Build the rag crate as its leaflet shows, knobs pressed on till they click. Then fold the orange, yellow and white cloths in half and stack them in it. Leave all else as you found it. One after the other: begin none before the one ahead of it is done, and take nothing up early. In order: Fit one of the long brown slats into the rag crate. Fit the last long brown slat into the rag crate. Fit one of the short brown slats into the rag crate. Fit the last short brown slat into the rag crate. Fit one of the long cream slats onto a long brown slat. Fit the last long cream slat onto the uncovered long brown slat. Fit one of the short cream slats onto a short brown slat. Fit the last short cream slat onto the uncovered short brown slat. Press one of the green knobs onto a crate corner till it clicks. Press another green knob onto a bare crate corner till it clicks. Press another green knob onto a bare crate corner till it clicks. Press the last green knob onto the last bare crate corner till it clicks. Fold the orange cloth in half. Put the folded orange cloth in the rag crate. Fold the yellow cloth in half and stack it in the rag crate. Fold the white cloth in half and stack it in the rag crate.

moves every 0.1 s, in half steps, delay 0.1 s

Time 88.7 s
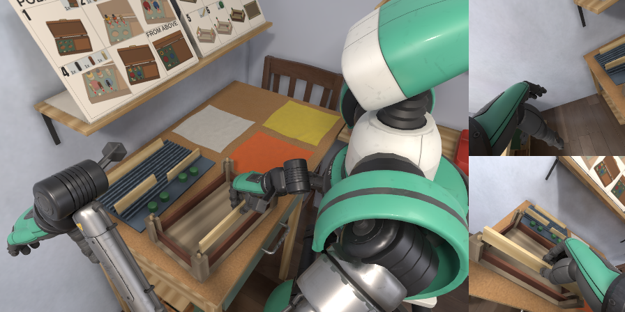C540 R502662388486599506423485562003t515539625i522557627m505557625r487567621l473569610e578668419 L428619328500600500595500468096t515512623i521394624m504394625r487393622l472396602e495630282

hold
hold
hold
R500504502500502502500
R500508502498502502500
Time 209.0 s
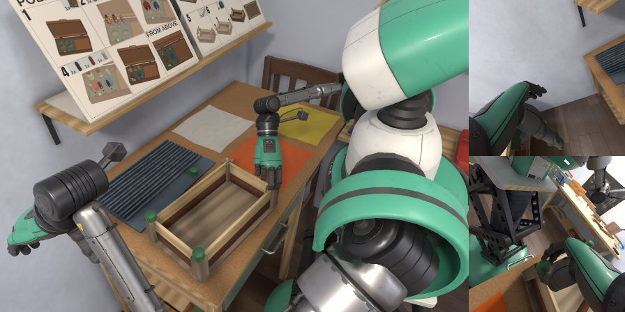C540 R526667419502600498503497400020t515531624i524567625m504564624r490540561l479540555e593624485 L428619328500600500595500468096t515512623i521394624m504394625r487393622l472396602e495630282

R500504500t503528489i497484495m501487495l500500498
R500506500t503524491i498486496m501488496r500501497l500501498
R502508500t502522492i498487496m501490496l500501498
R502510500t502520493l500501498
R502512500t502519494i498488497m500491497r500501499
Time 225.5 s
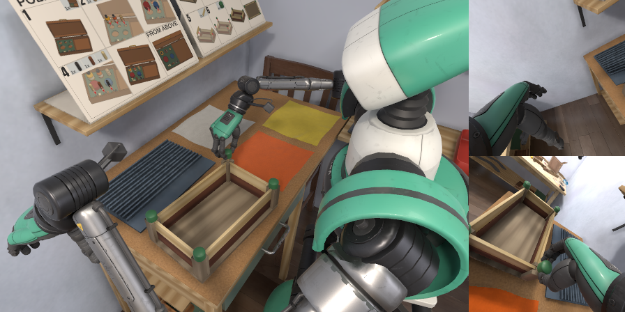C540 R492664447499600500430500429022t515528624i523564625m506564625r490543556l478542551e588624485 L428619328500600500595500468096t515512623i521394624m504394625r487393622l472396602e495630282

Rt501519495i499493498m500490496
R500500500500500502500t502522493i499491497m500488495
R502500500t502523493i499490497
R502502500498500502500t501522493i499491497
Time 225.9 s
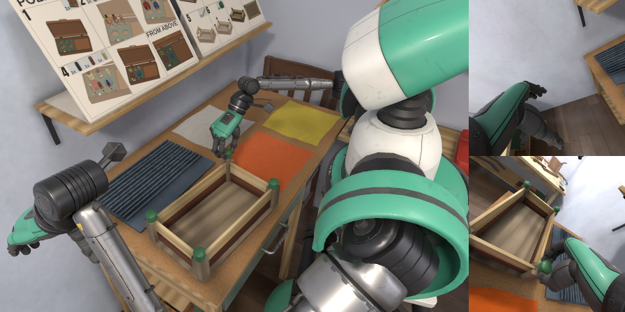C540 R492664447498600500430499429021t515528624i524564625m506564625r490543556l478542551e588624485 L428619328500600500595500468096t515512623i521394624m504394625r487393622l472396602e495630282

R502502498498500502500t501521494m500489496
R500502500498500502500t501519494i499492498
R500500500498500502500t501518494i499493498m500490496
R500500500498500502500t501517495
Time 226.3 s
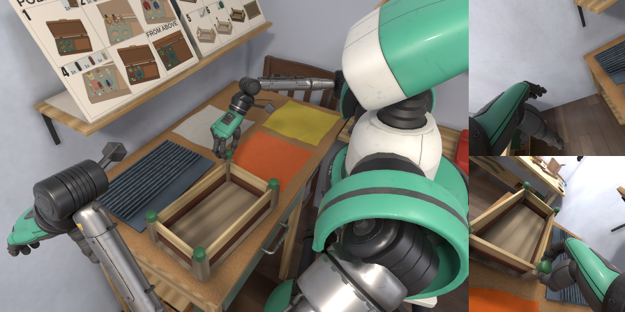C540 R492664447497600498430497429021t515528624i524564625m507565625r490543556l478542551e589624485 L428619328500600500595500468096t515512623i521394624m504394625r487393622l472396602e495630282

R502500500497500504500t501515496i498494499m499491497
R502502500
Rt501514496
R500504500i499494498m500492497
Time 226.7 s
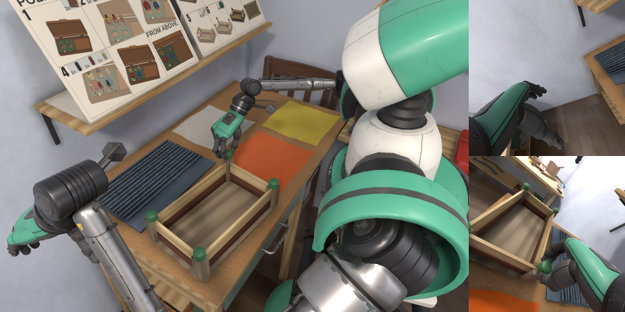C540 R492665447496600497430495429021t515528624i523564626m506565626r490543556l478542551e590624485 L428619328500600500595500468096t515512623i521394624m504394625r487393622l472396602e495630282

R500506500t501513497i499495498
R500506498t500512497
R500506500
R500506500t501513496
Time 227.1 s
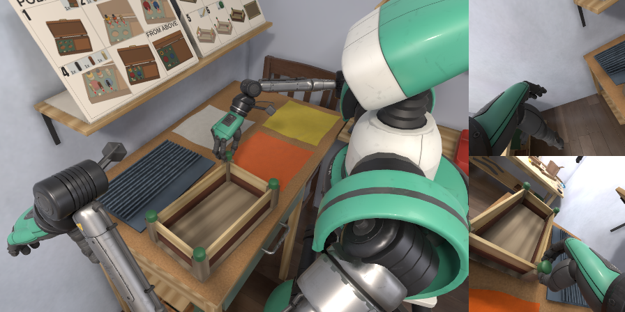C540 R492666447496600497430495429022t515528624i523564625m506564626r490543556l478542551e590624485 L428619328500600500595500468096t515512623i521394624m504394625r487393622l472396602e495630282

R502506500
R502506500t501515496
R500506500t501516495i499493498m500491496
R500506500t501518495m500490496
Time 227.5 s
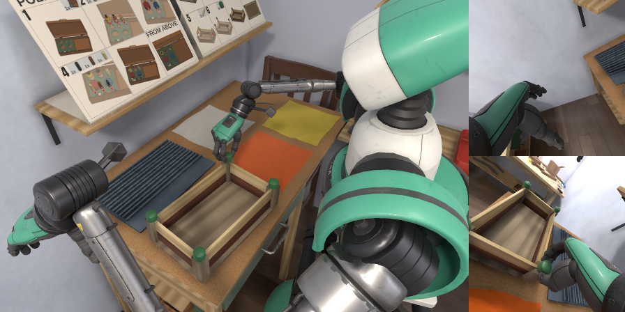C540 R492667447496600497430495429022t515528624i523564625m506564625r490543556l478542551e591624485 L428619328500600500595500468096t515512623i521394624m504394625r487393622l472396602e495630282

R500504500
Ri499492498
R500502500
hold
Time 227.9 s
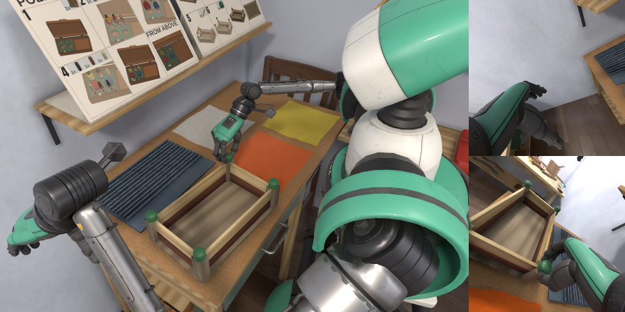C540 R492668447496600497430495429021t515528624i523564625m507564625r490543556l478542551e590625485 L428619328500600500595500468096t515512623i521394624m504394625r487393622l472396602e495630282

hold
R500502500t501520494m499489496
R500504500t501521493i499491497m499488495
R500508500t501522493
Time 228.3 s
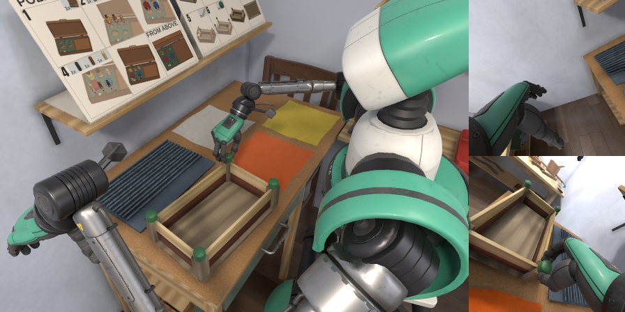C540 R492668447496600497430495429021t515528624i524564625m506564625r490543556l478542551e590625485 L428619328500600500595500468096t515512623i521394624m504394625r487393622l472396602e495630282

R500510500
R502512500
R502514500
R500516500
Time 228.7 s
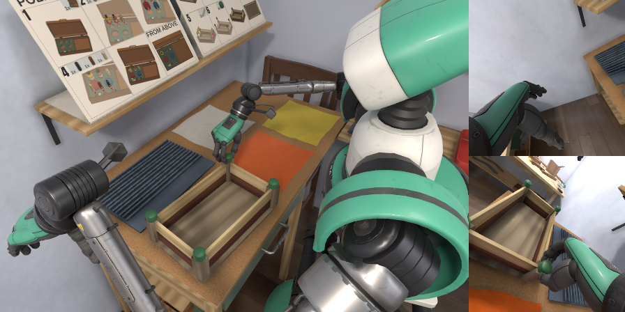C540 R492668447495600497430495429021t515528624i524563625m506564625r490543556l478542551e591625485 L428619328500600500595500468096t515512623i521394624m504394625r487393622l472396602e495630282

R500516500
R502518500t501524492m500488496
hold
hold
R500514500t502524492i498490497
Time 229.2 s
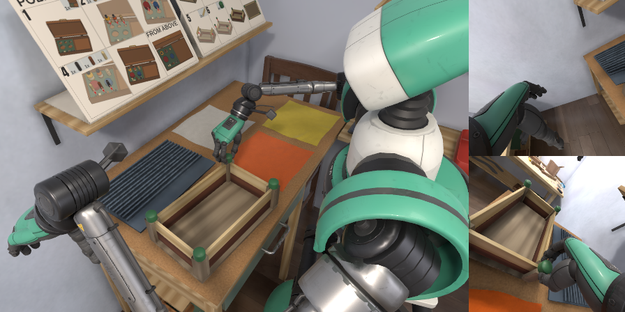C540 R492669447495600497430494429020t516528624i524563625m506564624r490543556l478542551e591625485 L428619328500600500595500468096t515512623i521394624m504394625r487393622l472396602e495630282

R502510500
R502506500
R500500500
R500498500t501522493
R500496500
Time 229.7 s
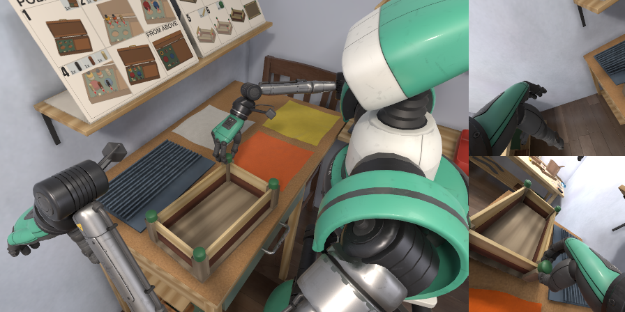C540 R492668447496600497430495429021t516528624i524563625m506564625r490543556l478542551e591625485 L428619328500600500595500468096t515512623i521394624m504394625r487393622l472396602e495630282

Rt501517495i499493498m499491497
R500496500t500511497i499496499m500493497
Rt500512497i499495499
Rt500511497
R500496500t500514496i499494498m499492497
Rt501516496i499493498m499491497
Rt500513496i499494498m500493497
R500498500t500504499i500498499m501498499
R500500500t500499500i500501500m501501500
Rt500499500i500502500m500501500
Rt500498500i500502500m500502500
Rt500498500i500503500m500502500
Rt500494500i500506500m500506500r500499501l500499501
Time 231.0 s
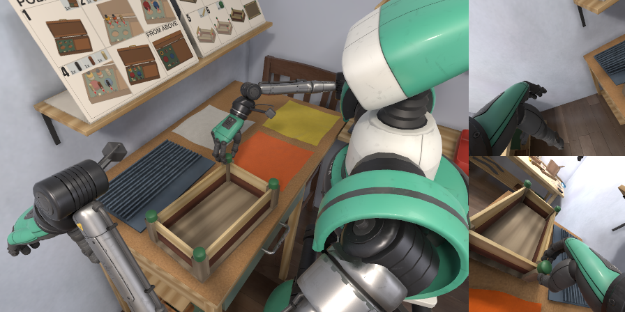C540 R492668447496600497430495429026t516525624i524566625m507567625r490543556l478542551e590625485 L428619328500600500595500468096t515512623i521394624m504394625r487393622l472396602e495630282

Rt500490500i500511500m500511500r500499502l501498503
Ri500510500m500510500r500498506l501498505
Rt499494500r500499504l500499504
Rr500497504
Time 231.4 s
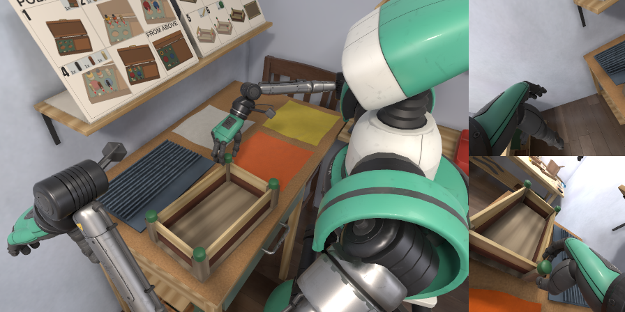C540 R492668447496600497430495429046t516516624i524577625m507577625r490541560l479539555e590625485 L428619328500600500595500468096t515512623i521394624m504394625r487393622l472396602e495630282

R502498500r500498503l500500502
R502492500r500499503 L501500504
R500484500r500500502l501500502 L503502509e502496490
R500472500r500500502 L506506513500502502500e504494485
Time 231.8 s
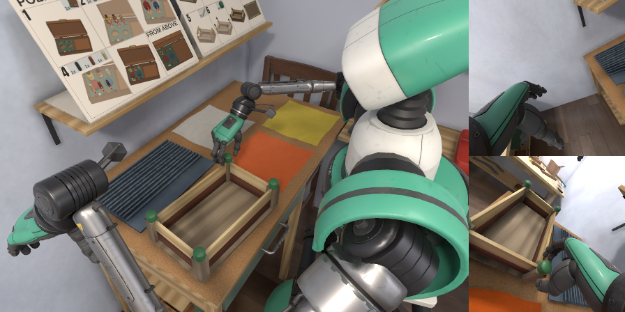C540 R492667447496600497430495429049t515514624i524578625m507578625r490539564l478539557e591624485 L428619329500600500595500468096t515512623i521394624m504394625r487393622l472396602e495630282

R500464500r500500502l500500502 L508508515500504502500e506496485
R500456500r500501501 L511510522502504502500e505502495
R498454502r500501501l500500501 L514512529502504502500
R498462502500508502500 L520518542502506502500
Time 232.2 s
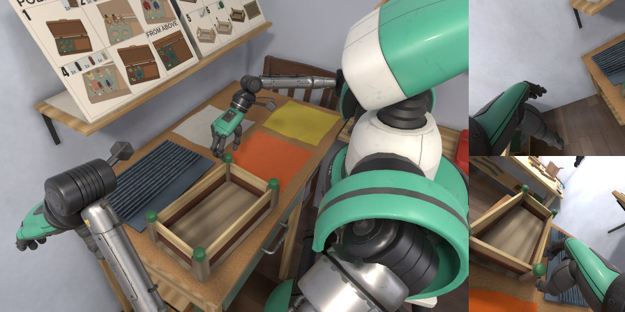C540 R492661447496600497430495429049t515514624i524578625m507578625r490540566l478539559e590623486 L429621332499600500594501466096t515512623i521394624m504394625r487393622l472396602e496630280

R495472503499514504500 L522522554501510504500
R493488505499522504500 L528528567501512504500
R491494507501526504500 L534534576501512504500
R491498507501528506500 L537538583501514506500
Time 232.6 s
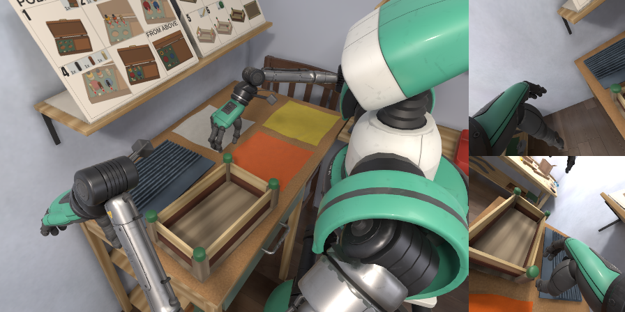C540 R491655448493600498422493437049t515514624i524578625m507578625r490540566l478539559e592619487 L435626344496600501591504459096t515512623i521394624m504394625r487393622l472396602e497635284

R489498508501530506500 L537538587501514506500
R489498508499532506500 L538538589501514506500
R489498506499530506500 L538538589503514507500
R491500507501530506500 L538540589503516509500
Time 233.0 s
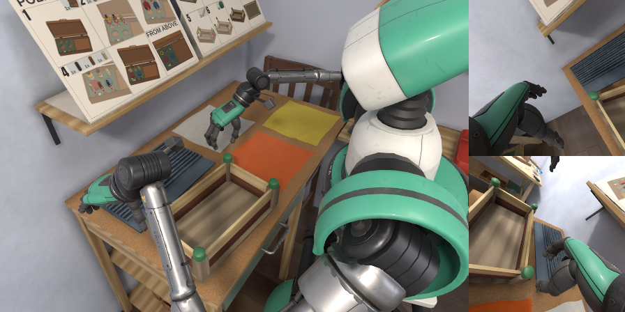C540 R488655449489599500411490455049t515514624i524578625m507578625r490540566l478539559e594618487 L442634362492600502587508451096t515512623i521394624m504394625r487393622l472396602e498640290

R489498506501530506500 L538540589503516507500
R489498508501532504500 L538540589501514506500
R489498506501530504500 L539540587501514506500
R491500507501528506500 L535538583503514507500
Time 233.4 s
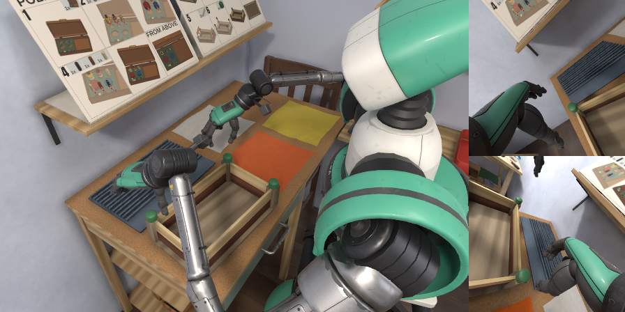C540 R486654451486599503404487475049t515514624i524578625m507578625r490540566l478539559e594619487 L450642380487599504581512442096t515512623i521394624m504394625r487393622l472396602e499644299

R491500505501526506500 L534534578503514507500
R491498505501526504500 L531530570501512506500
R491498505501522504500 L528526563501510506500
R493498505499518504500 L522524554501508504500
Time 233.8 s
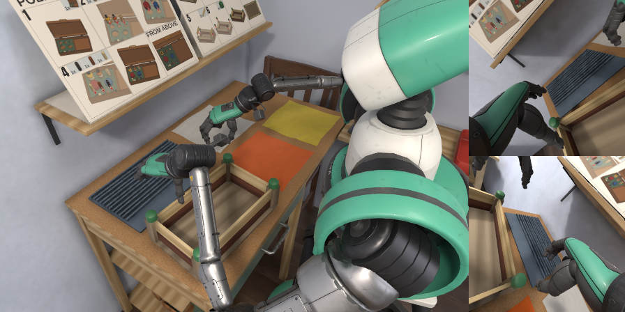C540 R484654452483598506402483494049t515514624i524578625m507578625r490540566l478539559e593623486 L457649396484598506574516435096t515512623i521394624m504394625r487393622l472396602e501647306

R495500503500516502500 L519522548502508502500
R496500501500514502500 L516516537502506502500
R496500501502510502500 L513512530502506502500
R498500502502508500500 L511510520502504502500
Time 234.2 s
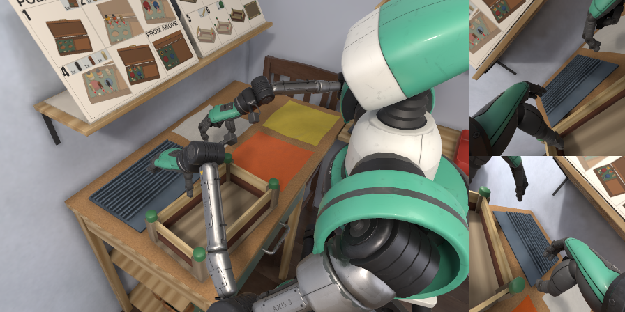C540 R482654453481598508402481504049t515514624i524578625m507578625r490540566l478539559e592626484 L460653405482598508571519432096t515512623i521394624m504394625r487393622l472396602e502649311

R498498502 L506506513
R498498500500502500500 L503502507
hold
L502500500
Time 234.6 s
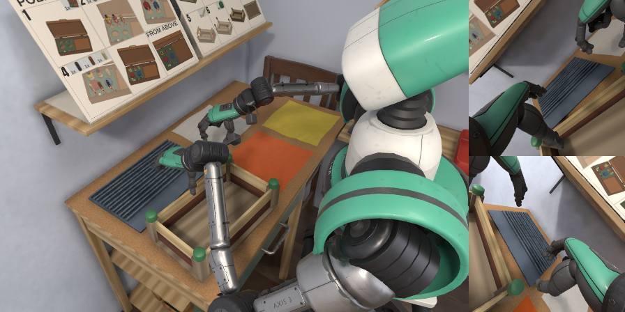C540 R482654453482598509402481507049t515514624i524578625m507578625r490540566l478539559e591627484 L461654408481598509570519431096t515512623i521394624m504394625r487393622l472396602e502649312

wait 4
Li501500500r500508501l500501501
Li502500500m501500500r500538496l502520507
Li502500500m502500500r502563471l505552498
Lr502554450l507562471
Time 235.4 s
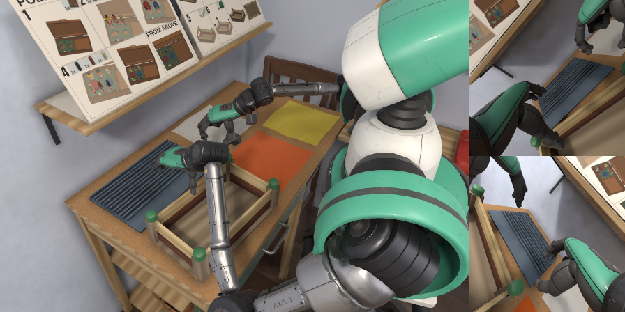C540 R482654453482598509402481507049t515514624i524578625m507578625r490540566l478539559e591627484 L462654408481598509570519431096t515512623i522395624m505394625r487419621l473408607e502649312

Lr502527451l505541452
Lr501505473l502514464
Ll500500482
Lr500499497
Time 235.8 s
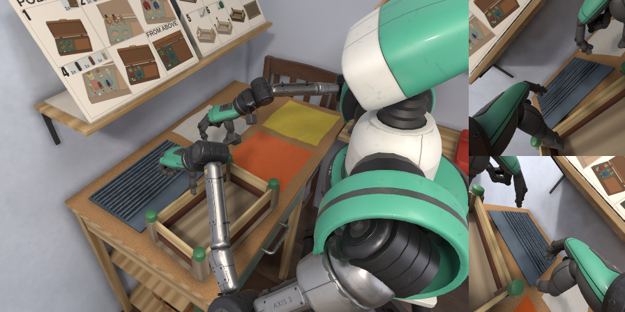C540 R482654453482598509402481507049t515514624i524578625m507578625r490540566l478539559e591627484 L462654408481598509570519431096t515512623i523394624m506394625r490460568l478462564e502649312

Re501508496 Lr500500498l500499497
Re501532482 Lr500500499
Re499556467 Ll501500499
Re499568457 L500500500
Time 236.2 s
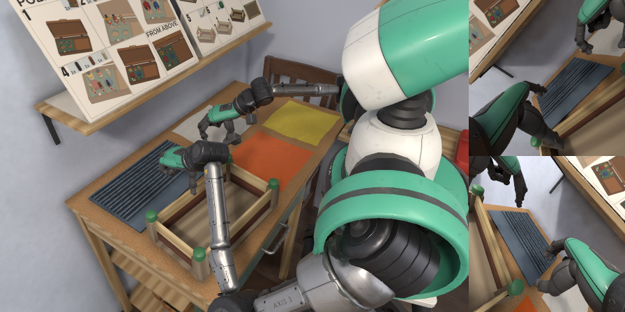C540 R482654453481598509402481507049t515514624i524578625m507578625r490540566l478539559e591632481 L462654408481598509570519431096t515512623i523394624m506394625r490460566l478461560e502649312

Re493570452
Re490568448
Re490562446
hold
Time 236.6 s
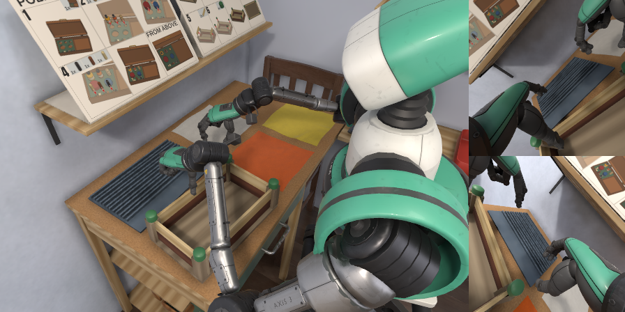C540 R482654453482598508402481507049t515514624i524578625m507578625r490540566l478539559e589646471 L462654408481598509570519431096t515512623i523394624m506394625r490460566l479461560e502649312

hold
hold
R500500500
hold
hold
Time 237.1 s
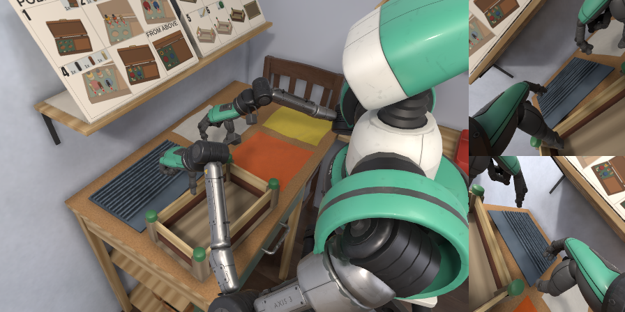C540 R482654453482598509402481507049t515514624i524578625m507578625r490540566l478539559e589647469 L462654408481598509570519431096t515512623i523394624m506394625r490460566l479461560e502649312

B497496498
B493489495
B488482492
B484476489
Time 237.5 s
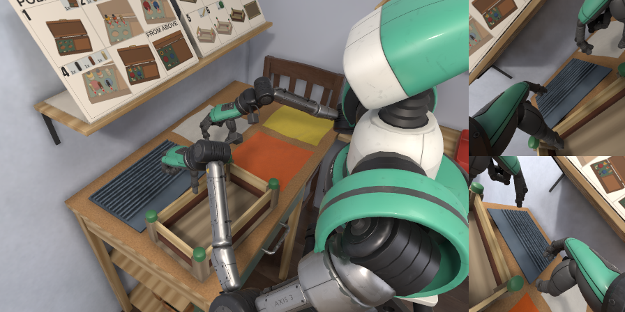C540 R486654457482598509402481508049t515514624i524578625m507578625r490540566l478539559e594647472 L465654412482598509569519430096t515512623i523394624m506394625r490460566l479461560e505649315

B479470486
B476465484
B473461483
B472459482
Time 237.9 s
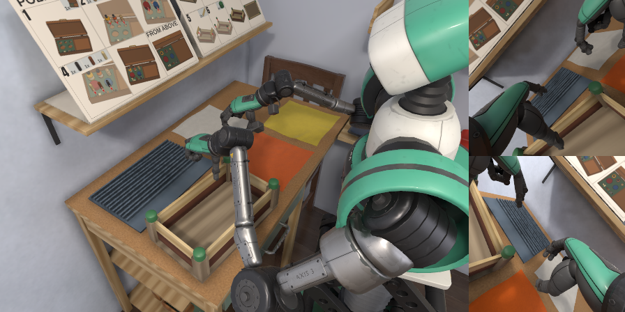C540 R504654471482598510403481512049t515514624i524578625m507578625r490540566l478539559e612647481 L481654427482598510566519427096t515512623i523394624m506394625r490460566l479461560e517649328

B471458481
B472460481
B473462482
B476465484
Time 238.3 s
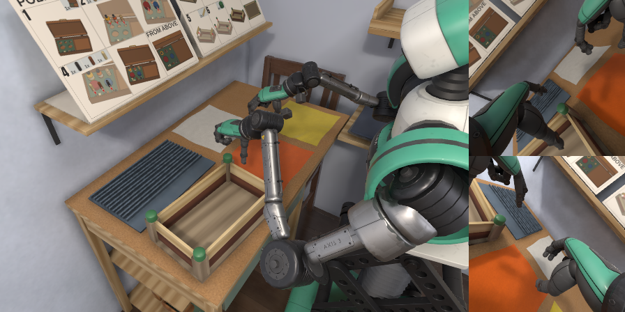C540 R526654487482598510403481518049t515514624i524578625m507578625r490540566l478539559e634647491 L501654444482598510562519424096t515512623i523394624m506394625r490460566l479461560e531649343

B479469486
B483475489
B488482492
B493489495
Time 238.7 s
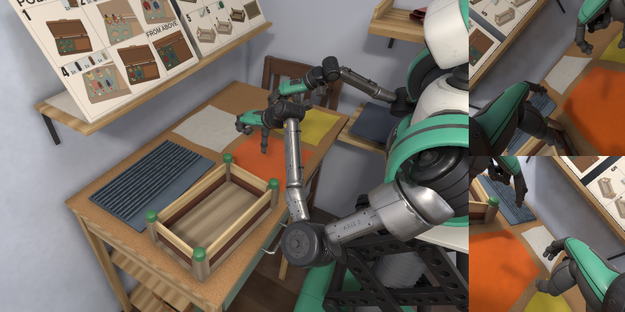C540 R541654496483598511404481521049t515514624i524578625m507578625r490540566l478539559e649647496 L514654454482598511559519422096t515512623i523394624m506394625r490460566l479461560e541649353

hold
hold
hold
hold
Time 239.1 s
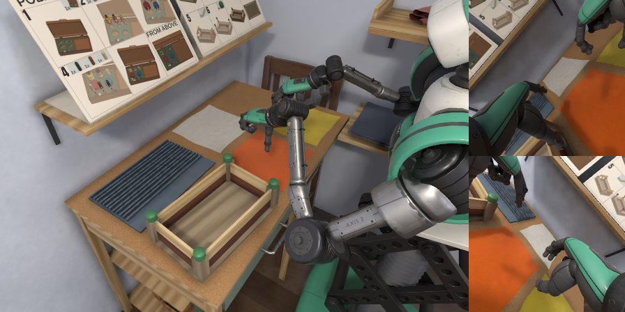C540 R542654497483598511404481521049t515514624i524578625m507578625r490540566l478539559e650647497 L515654455483598511559519422096t515512623i523394624m506394625r490460566l479461560e541649354

hold
hold
hold
hold
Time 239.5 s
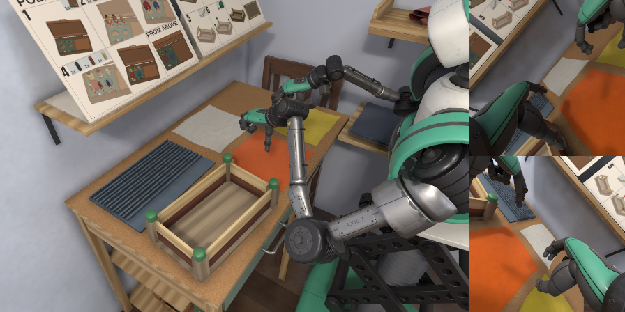C540 R542654497483598511404481521049t515514624i524578625m507578625r490540566l478539559e650647497 L515654455483598511559519422096t515512623i523394624m506394625r490460566l479461560e541649354

R500504500 L500504500t500496501i501507501m500504500
R500508500 L502508500t500490501i501513501m500510500
R500514500498500498500 L502516502498500498500t500489501i500514501m500512500
R500520498497500495500 L502520502497500495500t500487500i500512500m500512500
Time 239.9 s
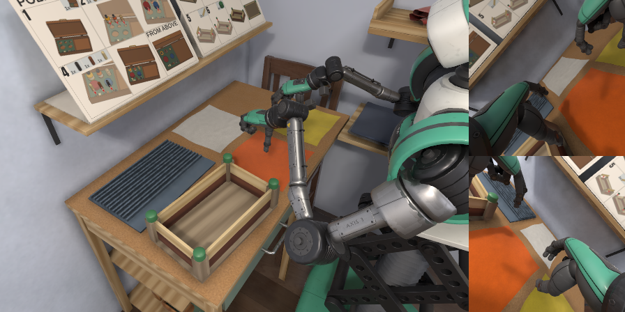C540 R542656497484598511404482521049t515514624i524578625m507578625r490540566l478539559e650647497 L515656455483598511559519422084t515503624i524407626m506403625r490460566l479461560e542649353

R498526498497500495500 L501526504497502495500t500488500i500511500m500512500
R498530500497500495500 L503532505497502495500t500487500i500511500m500512500
R498534500497502495500 L503536505497500495500t500494500i500504500m500511500
R498536500497502495500 L504538503497500493500t500495500i500504500m500505500
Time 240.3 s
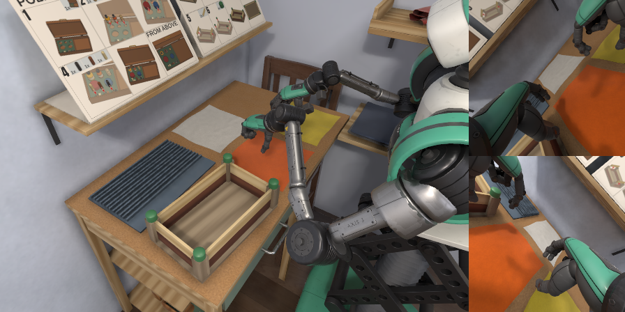C540 R542662497487599509404485522049t515514624i524578625m507578625r490540566l478539559e650648496 L516662456487599508559515421056t515489624i524419626m506417625r490460566l479461560e543650354

R498538498497500493500 L503540505497500493500t500496500m500504500
R498538498497500493500 L503540505497502493500
R498538500497500493500 L503542505497500495500t500492499i500504499m500505499r500500499l500500499
R500538500497502495500 L503540505497500495500t500499500i500501500m501500500r500499500l500499500
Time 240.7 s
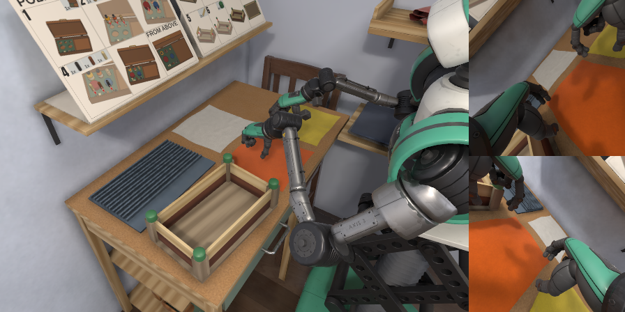C540 R541670496492599506403490523049t515514624i524578625m507578625r490540566l478539559e650649494 L517671456491599506559510420048t515485624i524422625m506422625r490460566l479461559e545652354

R500538500495502495500 L503540505497500493500l500500501
R500538498495500495500 L503540505497502493500i500498500l500500501
R498540500497500493500 L503540505497502493500i500499500
R498538500497500493500 L503540505495502495500
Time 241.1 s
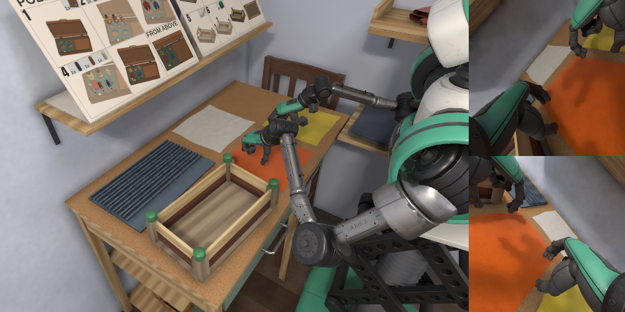C540 R541678496495600503403495523049t515514624i524578625m507578625r490540566l478539559e650651493 L517679457496600504559505419049t515485624i524421625m507421625r490459566l479461560e547653354

R498534500497502495500 L503536505497500495500
R498528498497502495500 L504530503497500495500
R500524498 L502524502
R500518500498500498500 L502518502498500498500
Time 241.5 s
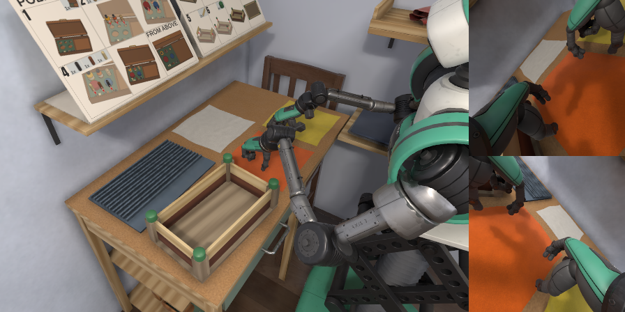C540 R541684496499600501403499524049t515514624i524578625m507578625r490540566l478539559e649652491 L518686458499600501559502419049t515485624i524421625m507421625r490459566l478461560e548654355

R500514500 L502514502
R498508500 L502508502500500498500
hold
R500500500500500498500
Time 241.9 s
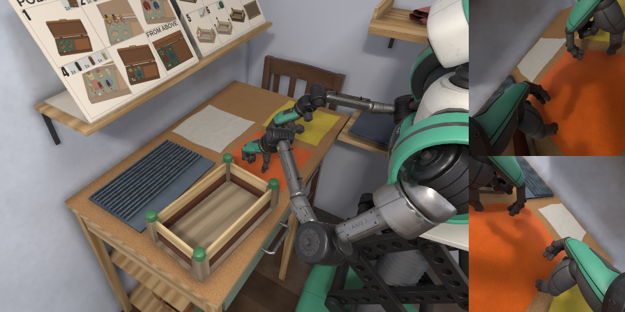C540 R541686496499600501403499524049t515514624i524578625m507578625r490540566l478539559e649652491 L518688458500600501559501419049t515485624i524421625m507421625r490459566l478461560e548654356

hold
hold
R500502500 L500502498
R500506500 L500506498
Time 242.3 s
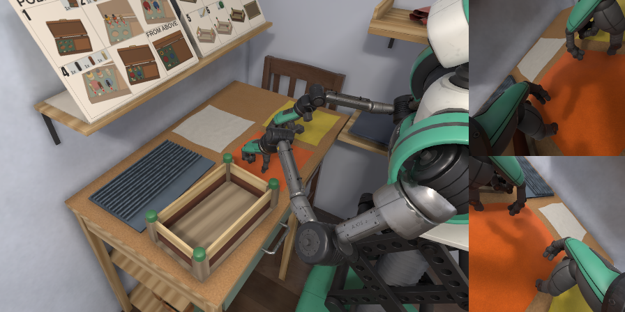C540 R541686496500600501403500524049t515514624i524578625m507578625r490540566l478539559e648652491 L518688458500600501559501419049t515485624i524421625m507421625r490459566l478461560e548654356

R500508500 L500510500
R500510500 L500512500
R502512498 L500510500
R502512498 L500510500
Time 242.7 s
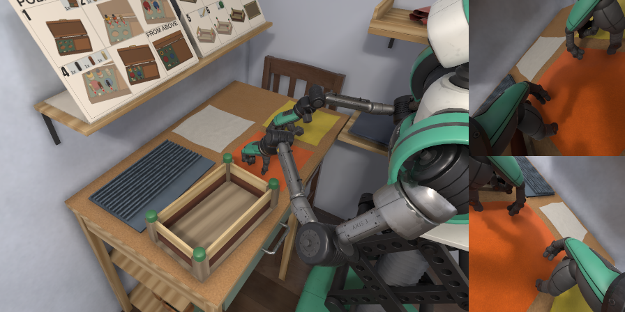C540 R541689496500600501403500524049t515514624i524578625m507578625r490540566l478539559e649653491 L518690458500600501559501419049t515485624i524421625m507421625r490459566l478461560e549655355

R500510500 L500510500
R500510500 L500512500
R500510500 L500510500
R500508500 L500508500
